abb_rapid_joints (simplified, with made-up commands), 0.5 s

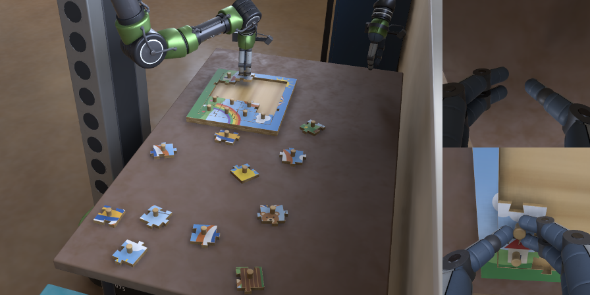R joints -62 9 90 31 -74 129, 267 235 54, 0 0 -100, 36 -93 0, 6, tips 0 -12 146, 12 11 146, -12 12 146. L joints 26 43 41 36 -102 66, 642 425 81, 0 0 -100, -1 -100 0, 18, tips 0 18 146, 12 -17 147, -12 -17 147. Torso joints 660. Base. Camera 928 -1207 852, -38 72 -58, 89 46 0
T_ROB_R: MoveAbsJ [-61.6,9.3,90.4,30.5,-73.5,128.5], v10, fine, tool0;
T_ROB_R: g_MoveTo 6.4;
T_ROB_R: Set_thumb [0.0,-11.6,145.5];
T_ROB_R: Set_index [11.5,11.4,146.4];
T_ROB_R: Set_middle [-11.5,12.4,146.1];
T_ROB_L: MoveAbsJ [26.0,43.5,41.2,36.0,-102.2,65.7], v10, fine, tool0;
T_ROB_L: g_MoveTo 17.8;
T_ROB_L: Set_thumb [0.0,18.1,145.8];
T_ROB_L: Set_index [11.5,-16.7,146.9];
T_ROB_L: Set_middle [-11.5,-16.9,146.9];
Set_torso [659.8];
Set_base [0.0,0.0,0.0];

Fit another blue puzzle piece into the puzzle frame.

T_ROB_R: MoveAbsJ [-59.6,6.7,91.9,35.5,-70.0,125.2], v40, fine, tool0;
T_ROB_R: g_MoveTo 4.3;
T_ROB_R: Set_thumb [0.0,-9.8,145.4];
T_ROB_R: Set_index [11.5,10.6,146.1];
T_ROB_R: Set_middle [-11.5,11.7,145.7];
T_ROB_L: MoveAbsJ [25.9,43.4,41.5,36.1,-102.3,65.8], v10, fine, tool0;
T_ROB_L: g_MoveTo 18.2;
Set_base [0.2,0.1,0.0];
